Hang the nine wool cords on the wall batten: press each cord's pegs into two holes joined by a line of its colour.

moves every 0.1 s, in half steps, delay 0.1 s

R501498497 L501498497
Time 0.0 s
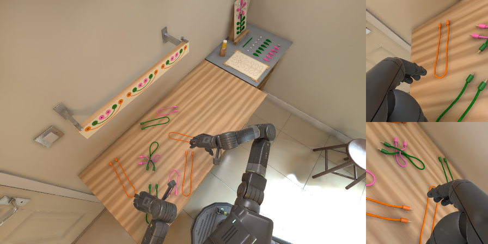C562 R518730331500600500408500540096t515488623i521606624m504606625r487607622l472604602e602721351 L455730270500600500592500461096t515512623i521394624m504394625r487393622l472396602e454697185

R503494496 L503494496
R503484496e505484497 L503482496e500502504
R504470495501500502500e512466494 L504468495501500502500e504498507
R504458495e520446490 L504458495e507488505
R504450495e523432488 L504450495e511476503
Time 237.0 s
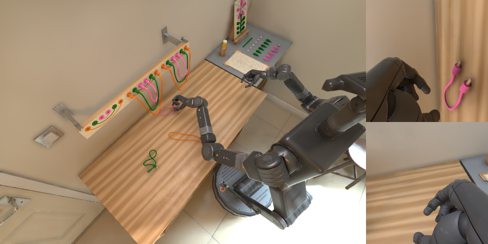C562 R594725440436570470457500590018t515524624i515570626m507544574r490540566l478539559e692735401 L480757420427565479531505405016t515475624i515431625m507457574r490460566l479460559e533730327

hold
hold
hold
hold
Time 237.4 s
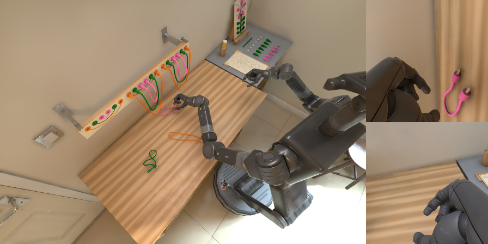C562 R595724440436571470458500591018t515524624i515570626m507544574r490540566l478539559e695735403 L481757421427566480531505405016t515475624i515431625m507457574r490460566l479460559e535730330

hold
hold
hold
hold
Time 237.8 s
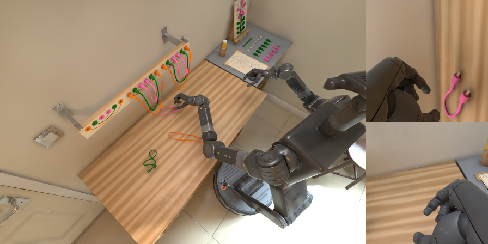C562 R596725441436571470458500591018t515524624i515570626m507544574r490540566l478539559e696735403 L482757422427565480530505405016t515475624i515431625m507457574r490460566l479460559e535730331

L497520495500506500500
L495544494500510500500
L494562492500512500500
L495560494502510499500
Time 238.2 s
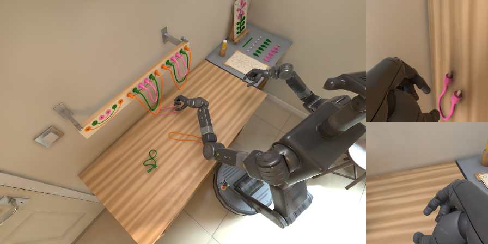C562 R596725441436571470458500591018t515524624i515570626m507544574r490540566l478539559e696735403 L481763421426565483526505404016t515475624i515431625m507457574r490460566l479460559e535731329

L498548496
L501534497
L502518499
hold
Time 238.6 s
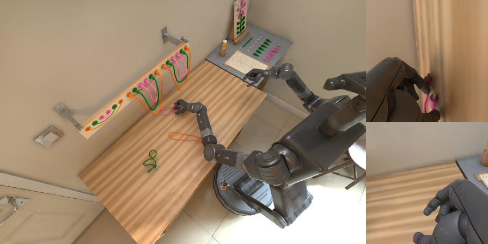C562 R596725441436571470458500591018t515524624i515570626m507544574r490540566l478539559e696735403 L480772421426566486523505403016t514475624i515431625m507457574r490460566l479460559e536732328

hold
Lt501500500
hold
Lt501496500i500504500
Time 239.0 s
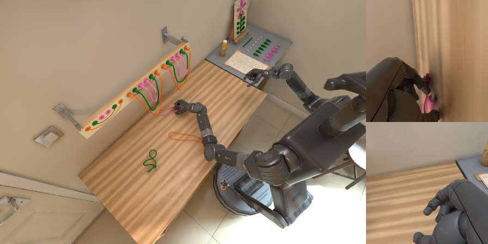C562 R596725441436571470458500591018t515524624i515570626m507544574r490540566l478539559e696735403 L481772421426566486523505403016t514475624i515432625m507457574r490460566l479460559e536733328

L501504497
Lt501496500i500504500
Lt502495500i500504500
Li501504500
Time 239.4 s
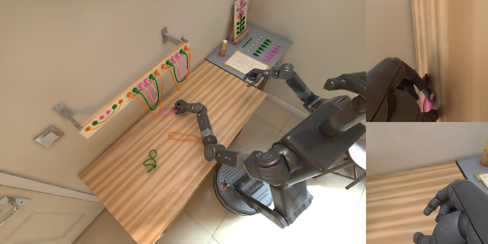C562 R596725441436571470458500591018t515524624i515570626m507544574r490540566l478539559e696735403 L481773421426566486523505403012t512473624i515436625m507457574r490460566l479460559e537733328

Lt503495500i501504500
Lt503495500i501505500
L499502498500500500500t502495500
Lt502495500i500506500
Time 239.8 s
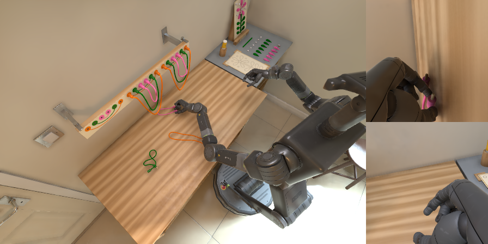C562 R596725441436571470458500591018t515524624i515570626m507544574r490540566l478539559e696735403 L481773421426566486523505403006t513468624i516439626m507456574r490460566l479460559e537733328

Lt502495500i501506500
L500488496t502499500
L501462493t502493498i501508497r500500499
L514434484500502500500t502487496i502513495m500500497r500500497l500500498
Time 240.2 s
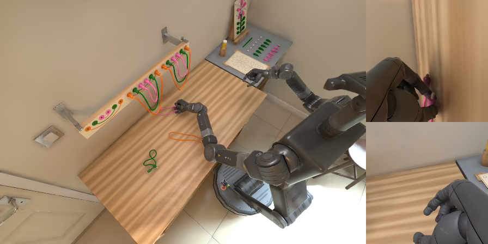C562 R596725441436571470458500591018t515524624i515570626m507544574r490540566l478539559e696735403 L481772421426566486523505403003t514467625i516441627m507456574r490460566l479460559e537733328

L536420465501504497500t501488496i501509496
L556424446501506497500t501490497m500500497r500500497l501500497
L568432435500510496500t501489496i502510496m500500497r500500497e484518434
L576440434499514494500t501488496i502512496m500500497r500500497l501499498
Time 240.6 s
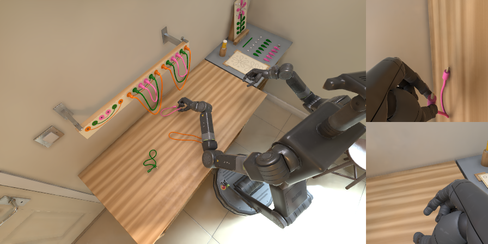C562 R596725441436571470458500591018t515524624i515570626m507544574r490540566l478539559e696735403 L489757414426567489519506402002t514466624i516442626m507456571r490460563l479460557e534735320

L579444434498516492500t501486495i502514495m500500497r500500497l500500498
R494502497 L585446442498518492500t501484495i502515495m500500497r500500497l500500498
R484510495 L590446456497520490500t502483494i503517494m500500497l500500498
R473518491 L594448478497520490500m500500497r500499497l500499498
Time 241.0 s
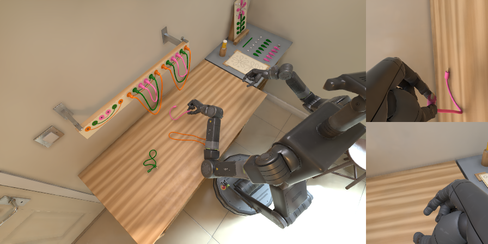C562 R595725441436571470458500591018t515524624i515570626m507544574r490540566l478539559e696735403 L506746402429570498508505400001t514465624i516442626m507456567r491460559l479460554e532738308

R462524488 L597448504499522489500i503517493m500500497l500499498
R457530486 L592440522499524489500
R454532485 L579428531499526489500m500499498r499499499l500499499
R454530485 L563414530497528490500t502484495i502514495l500499499
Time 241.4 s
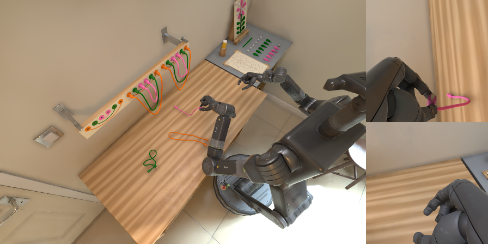C562 R587731438436571470458500591018t515524624i515570626m507544574r490540566l478539559e691738401 L525735404434575508492504400001t514465624i516443625m507456564r491459557l479459552e534738311

R454530485 L549402524499530489500t502490497i502509497r499499499
R456530485 L536402517500530491500t501492498i501507498r500498499
R456530485 L525412514501532493500t501491497i501508497
R454528485 L515426508501532493500t501492498r500499500
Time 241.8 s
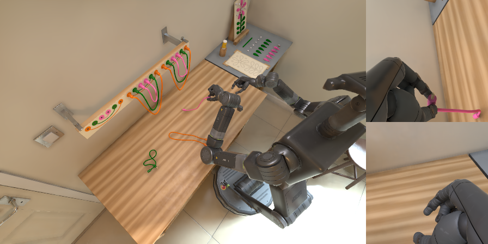C562 R578737436436571470458500591018t515524624i515570626m507544574r490540566l478539559e684741399 L534717410442579521472504404002t514466624i516442626m507455563r490458556l478458551e532731324

R454530485 L505442502503534492500
R454530485 L498458496506534495500t501490497i501509497
R456530485 L496470493509536495500t501490497
R456528485 L496478493512536498500t501491498i501507498
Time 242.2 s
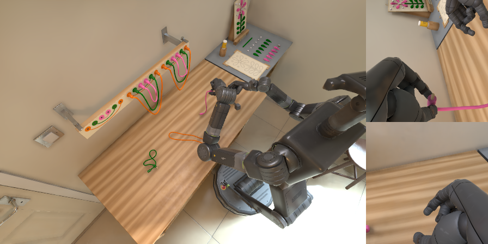C562 R569744433436571470458500591018t515524624i515570626m507544574r490540566l478539559e677744396 L536706411452580536450508414002t514466624i516442625m507455563r490457556l478458551e528725328

R456528485 L496482493515536499500
R456530485 L497484495520534499500
R456530485 L497486495521534498500
R456530485 L497488495521530498500
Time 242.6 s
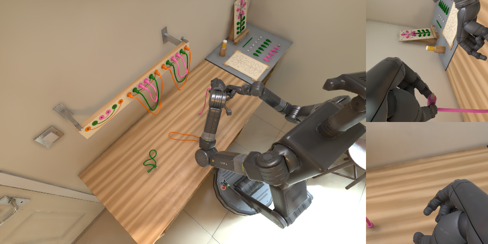C562 R560750430436571470458500591018t515524624i515570626m507544574r490540566l478539559e670746393 L536703411464575555430517430002t514465625i516441626m507455563r490457556l478458551e525726321

R457530486e470500495 L499486494520524499500
R460528487500500500500e480494508 L500482496515516499500
R465524489e486490516 L502476499
R473518491e491490518 L503468501502502499500
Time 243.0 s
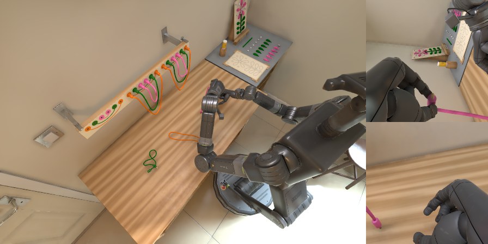C562 R551756427436571470458500591018t515524624i515570626m507544574r490540566l478539559e664746392 L535699410474568568421526444002t514465625i516441626m507455563r490457556l478458551e524728316

R483512493e495492516 L503458501
R491506496e498494510 L502464499
hold
hold
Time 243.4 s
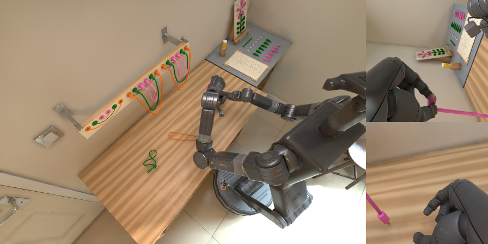C562 R547759426436571470458500591018t515524624i515570626m507544574r490540566l478539559e662744395 L535693411474568569421526445002t514465625i516441626m507455563r490457556l478458551e522725319

R502498499
hold
hold
hold
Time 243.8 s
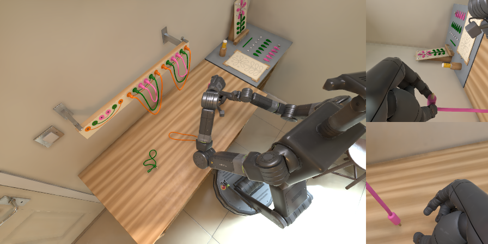C562 R547759426436571470458500591018t515524624i515570626m507544574r490540566l478539559e662744395 L535693411474568569421526444002t514465625i516441626m507455563r490457556l478458551e522724319

R502498499
L504498500
hold
hold
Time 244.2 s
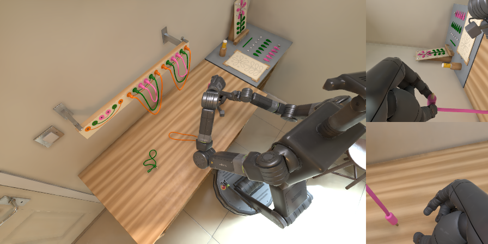C562 R547759426436571470458500591018t515524624i515570626m507544574r490540566l478539559e662744395 L536693411474568569421526444002t514465625i516441626m507455563r490457556l478458551e522724319

hold
hold
hold
hold
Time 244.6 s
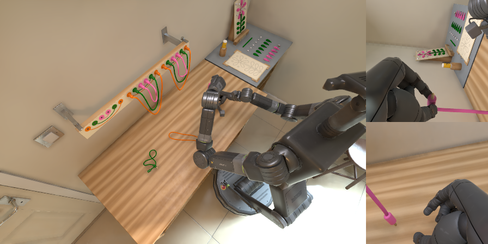C562 R547759426436571470458500591018t515524624i515570626m507544574r490540566l478539559e662744395 L536693411474568569421526444002t514465625i516441626m507455563r490457556l478458551e522724319

hold
hold
hold
R481496490503500496500e482494509
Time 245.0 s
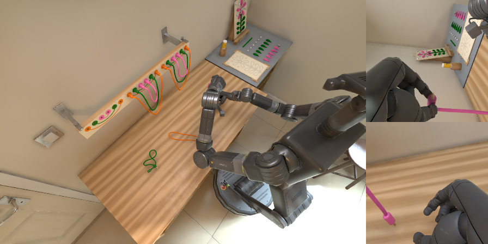C562 R547759426436571470458500591018t515524624i515570626m507544574r490540566l478539559e662744395 L536693411474568569421526444002t514465625i516441626m507455563r490457556l478458551e522724319

R459496478504500491500e461486516
R443494469505500488500e440484511
R440494468506500486500
R452496473505500488500
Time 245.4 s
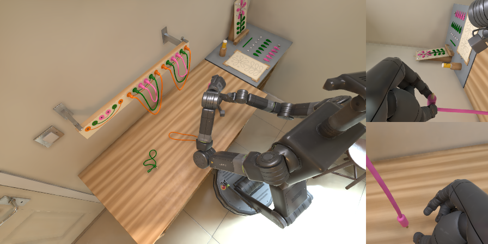C562 R539759422440575472458500591018t515524624i515570626m507544574r490540566l478539559e656742397 L536693411474568569421526444002t514465625i516441626m507455563r490457556l478458551e522724319

R468496481504500491500
R486496491
R496494497501500497500
hold
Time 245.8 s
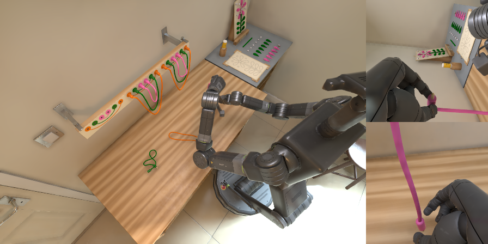C562 R533758419445579474458500591018t515524624i515570626m507544574r490540566l478539559e647740395 L535693411474568569421526444002t514465625i516441626m507455563r490457556l478458551e522724319

R502498499
hold
hold
R498498496497500499500t500502500i500496500
R493500495493500499500t500504500i500494500
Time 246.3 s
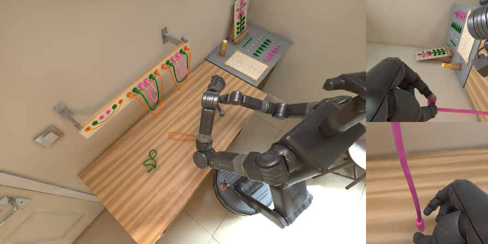C562 R533758419445580474458500591018t515524624i515570626m507544574r490540566l478539559e646740395 L536693411474568569421526444002t514465625i516441626m507455563r490457556l478458551e522724319

Rt500504500i500494500
R501500497497500499500t500505500i501493500
R504498500t500504500i501494500
Rt500504500i501493500
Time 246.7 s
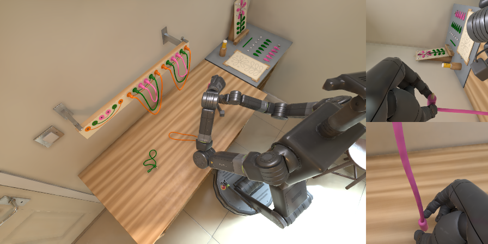C562 R532759418446579471458504591010t515528624i515564626m507544574r490540566l478539559e645740395 L535693411474568569421526444002t514465625i516441626m507455563r490457556l478458551e522724319

Rt500504500i501494500
Rt500505500i501494500
Rt500502499i500496499
Rt500507498i501491497m500500499r500500498l500500499
